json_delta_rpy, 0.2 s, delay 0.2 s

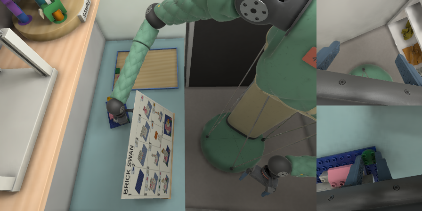R 498 -617 28, -1 -1 -100, 57 82 -1, 24. L 362 144 -11, 50 0 -86, 0 -100 0, 110. Base. Camera 595 -147 1049, -26 -33 -91, -62 77 -11

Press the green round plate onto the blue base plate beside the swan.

{"right": {"position": {"x": 0.2, "y": 0.4, "z": -4.4}, "grip": 0.00}, "left": {"position": {"x": -0.3, "y": 0.4, "z": 0.1}}}
